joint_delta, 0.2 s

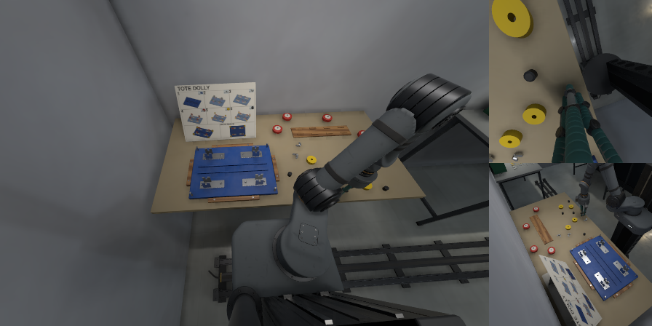R joints 24 43 27 138 -6 19 -2, 302 -298 19, -1 0 -100, -93 -37 1, 17. Torso joints 731. Base. Camera 11 164 733, 56 -4 -83, -6 -100 0

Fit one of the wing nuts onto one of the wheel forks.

R502481427502485583472483 B500500500
